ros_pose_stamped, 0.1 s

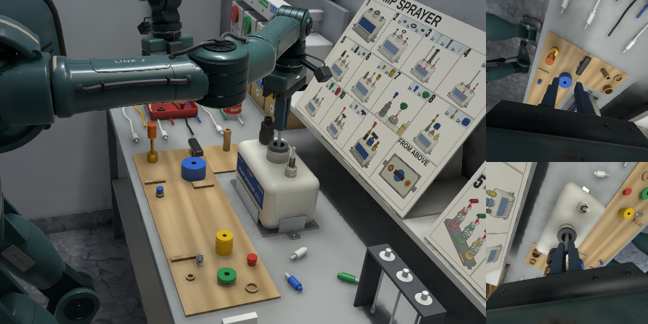R 575 -25 198, 0 0 -100, -74 -67 0, 6. L 403 223 185, 3 -16 -99, 98 21 0, 30. Base. Camera 119 -933 689, 33 80 -50, 94 -35 7
right_pose: {position: {x: 0.5753, y: -0.0250, z: 0.1984}, orientation: {x: 0.914, y: -0.406, z: 0.001, w: 0.002}}
right_gripper: {position: 0.0065}
left_pose: {position: {x: 0.4031, y: 0.2228, z: 0.1852}, orientation: {x: 0.626, y: 0.775, z: -0.053, w: 0.065}}
left_gripper: {position: 0.0304}
base: {forward: 0.0000, left: 0.0000, turn_left: 0.000}

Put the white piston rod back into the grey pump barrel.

right_pose: {position: {x: 0.5753, y: -0.0250, z: 0.1784}, orientation: {x: 0.914, y: -0.406, z: 0.002, w: 0.001}}
right_gripper: {position: 0.0001}
left_pose: {position: {x: 0.4031, y: 0.2228, z: 0.1851}, orientation: {x: 0.626, y: 0.775, z: -0.053, w: 0.065}}
